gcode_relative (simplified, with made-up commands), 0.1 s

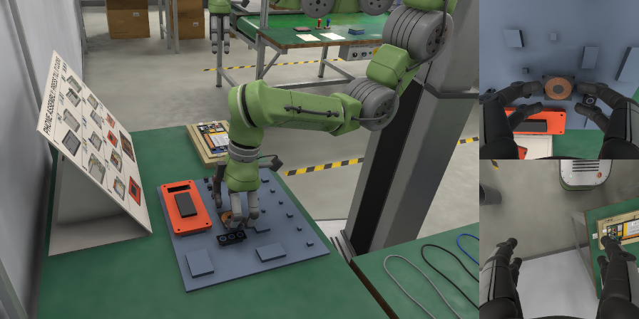R 472 -240 213, 0 0 -100, 0 100 0, 126, tips 18 -74 147, 18 74 147, -18 74 147, -18 -74 147. L 485 361 19, 12 3 -99, -23 97 0, 48, tips 18 32 131, 18 -32 131, -18 -32 130, -18 32 131. Camera 558 938 537, -12 -83 -54, -99 12 5

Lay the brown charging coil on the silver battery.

T2 G91 G1 X0.5 Y-0.2 Z0.0 A0.0 B0.0 C0.0 S47.5
